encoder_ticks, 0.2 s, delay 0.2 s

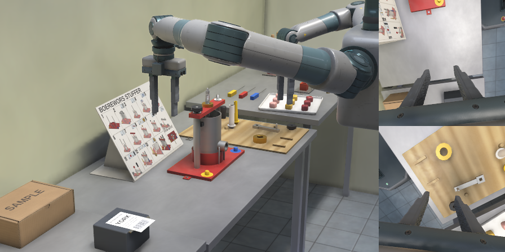R joints 114 74 -123 127 -91 78 2, 445 -404 164, 0 0 -100, 76 -65 0, 60. L joints 121 53 -116 99 -72 86 -51, 598 369 315, 0 0 -100, -100 3 0, 57. Torso joints 705. Camera -260 1982 884, 41 -85 -32, -90 -43 0
3345,2885,644,3495,1015,2931,2071,60,3426,2655,724,3170,1225,3031,1468,57,705

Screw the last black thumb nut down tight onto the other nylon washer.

3299,2982,629,3404,964,2908,1676,60,3425,2654,723,3169,1224,3031,1467,57,705
